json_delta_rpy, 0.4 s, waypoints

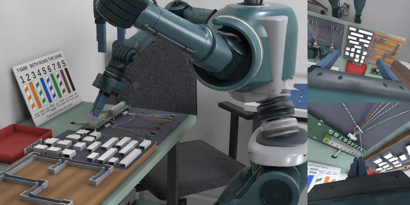R 501 20 862, 31 41 -86, -80 60 -1, 4. L 354 200 1126, 0 0 -100, 0 100 0, 110. Base. Camera -212 1418 1376, 33 -90 -29, -94 -35 1

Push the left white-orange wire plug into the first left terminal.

{"right": {"position": {"x": 0.1, "y": 0.1, "z": -9.1}, "grip": 0.00}, "left": {"position": {"x": 0.1, "y": 0.0, "z": 0.0}}, "base": {"forward": -0.2, "left": -0.1, "turn_left": 0.0}}
